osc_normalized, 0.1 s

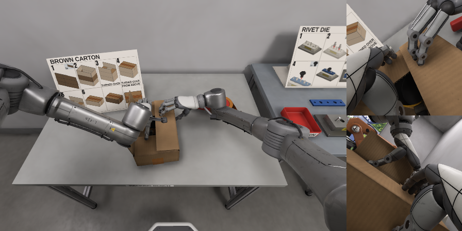R 630 15 867, -7 64 -76, -8 76 65, 77, tips 11 7 134, 25 99 135, 7 102 135, -12 96 131. L 590 110 873, 4 1 -100, -99 -9 -4, 104, tips 6 40 114, 25 -143 112, 6 -140 115, -11 -143 108. Base. Head 0 52. Camera 131 0 1508, 62 0 -79, 0 -100 0

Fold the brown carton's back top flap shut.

[0.000, 0.000, 0.000, 0.000, 0.000, 0.000, -0.20, 0.000, 0.000, 0.000, 0.000, 0.000, 0.000, 0.000, 0.000, 0.000, 0.000, 0.000, 0.000, -0.008, 0.014, 0.138, -0.001, -0.031, -0.027, -1.00, 0.000, -0.025, 0.025, 0.000, 0.019, 0.025, 0.003, 0.012, 0.016, 0.000, 0.019, 0.019, 0.000, 0.000, 0.000, 0.000, 0.000]
